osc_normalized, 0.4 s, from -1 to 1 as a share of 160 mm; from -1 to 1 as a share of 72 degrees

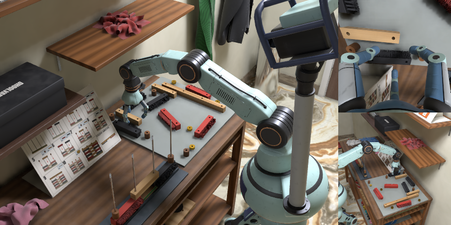R 574 -311 88, 1 0 -100, -60 80 -1, 74, tips 0 -46 146, 39 22 146, -39 23 146. Base. Camera 220 1181 1289, 10 -78 -61, -99 -12 -1

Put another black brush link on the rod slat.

[0.092, 0.067, -0.121, 0.005, 0.001, -0.037, -0.06, 0.000, 0.000, 0.000, 0.000, 0.000, 0.000, 0.000, 0.000, 0.000, 0.000, 0.000, 0.000]
